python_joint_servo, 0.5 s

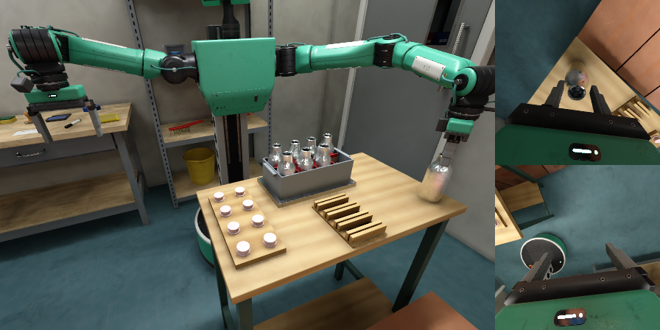R joints 5 105 -1 110 105 -89 19, 440 -536 257, 0 0 -100, 0 -100 0, 110. L joints 99 47 -108 64 -79 82 -130, 719 449 142, 0 0 -100, 56 -83 0, 52. Torso joints 583. Base. Camera 1134 -253 466, -85 23 -48, 29 96 -4
right.servo_j([0.096, 1.831, -0.020, 1.918, 1.841, -1.554, 0.331])
right.gripper.move(0.110)
left.servo_j([1.724, 0.814, -1.893, 1.113, -1.383, 1.424, -2.274])
left.gripper.move(0.052)
torso.move(0.583)
base.move(0.000, 0.000, 0.000)

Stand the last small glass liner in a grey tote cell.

right.servo_j([0.095, 1.832, -0.019, 1.917, 1.842, -1.554, 0.330])
left.servo_j([1.724, 0.813, -1.893, 1.114, -1.387, 1.425, -2.272])
left.gripper.move(0.022)
